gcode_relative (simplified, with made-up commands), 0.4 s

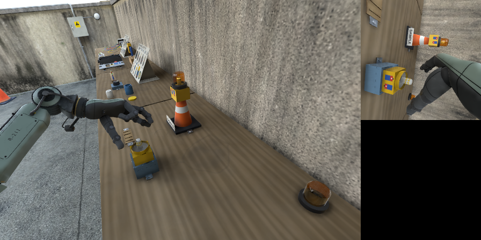R 483 244 169, 59 -56 -58, 71 71 4, 115, tips 19 -13 148, 30 121 150, 8 124 150, -13 49 80. Base. Camera 559 -261 503, 14 84 -53, 97 -22 -9

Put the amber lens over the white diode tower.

G91 G1 X14.7 Y-10.8 Z-1.3 A1.1 B0.6 C0.2 S99.2
M100 (thumb) 0.0 9.5 0.9
M100 (index) -0.3 -12.1 1.3
M100 (middle) -0.1 -14.4 0.1
